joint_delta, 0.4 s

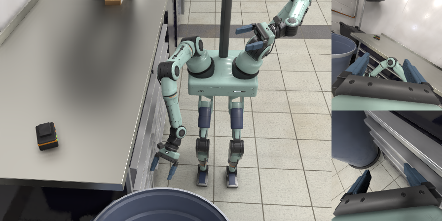R joints 10 62 -3 93 34 -40 153, 484 -296 39, 60 -35 -72, -50 -87 0, 93. L joints -38 -30 -23 126 60 46 96, 247 66 653, 38 -92 -7, -89 -38 26, 94. Torso joints 264. Camera 1759 -80 1489, -77 -11 -63, -10 99 -4

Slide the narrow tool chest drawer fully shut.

R435504515519583453469501
